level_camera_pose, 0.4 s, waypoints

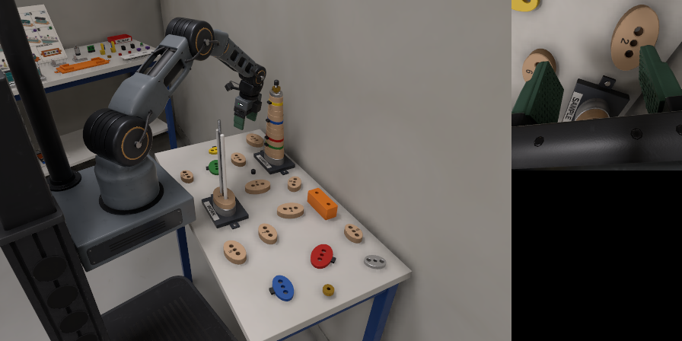R -38 615 1237, -14 99 9, 53 0 85, 73. Base. Camera 723, 0 56 83, 100 0 0
R491654559486599509553500585073 B500500500

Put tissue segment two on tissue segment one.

R498670570500600500584500554073
